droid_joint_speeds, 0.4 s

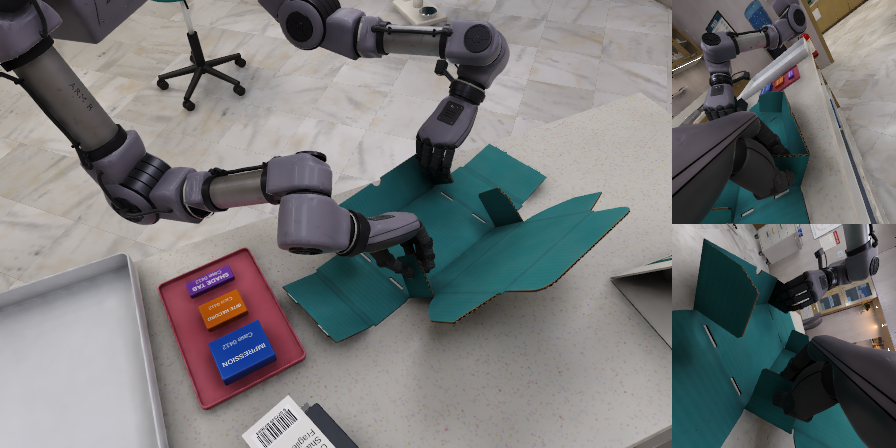R joints 11 -1 102 31 -70 -79, 575 -187 824, 54 -8 -84, 33 94 12, 0, tips 16 39 124, 21 53 125, 5 50 125, -11 50 121, -29 49 110. L joints 44 -10 52 36 -106 -102, 556 62 810, -1 -12 -99, 43 89 -11, 0, tips 13 -37 124, 21 -50 124, 5 -52 125, -11 -55 122, -31 -63 109. Torso joints 430. Base. Camera 649 -668 1487, -25 61 -75, 95 31 -6

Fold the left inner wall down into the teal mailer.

[-0.09, -0.01, -0.05, 0.20, 0.35, -0.66, 1.00, 0.000, 0.000, 0.000, 0.000, 0.000, 0.000, 0.000, 0.000, 0.000, 0.000, 0.000, 0.000, 0.000, 0.000, 0.000, -0.01, 0.02, 0.01, 0.03, 0.04, 0.23, 1.00, 0.003, -0.001, 0.000, 0.000, 0.000, 0.000, 0.000, 0.000, 0.000, 0.000, 0.000, 0.000, -0.001, -0.003, 0.000, 0.000, 0.000, 0.000, 0.000]
